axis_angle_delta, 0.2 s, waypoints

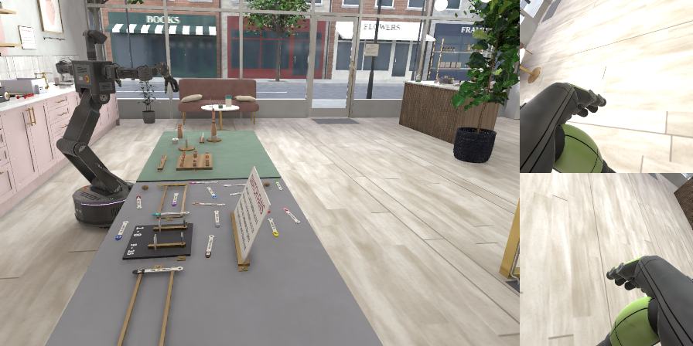R 430 -371 262, 1 0 -100, 98 20 1, 96, tips 15 -12 123, 21 106 124, 4 106 125, -13 107 122, -28 104 102. L 430 369 261, 0 0 -100, -98 19 0, 96, tips 15 12 123, 21 -106 124, 4 -106 125, -13 -107 122, -28 -104 102. Base. Camera -1570 -2595 561, 79 53 -32, 56 -83 2

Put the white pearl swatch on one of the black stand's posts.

right position: -0.1 0.0 0.0; rotation: 0.31 0.15 -0.94 0.2
left position: -0.1 0.0 0.0
base: 11.6 0.2 -7.3
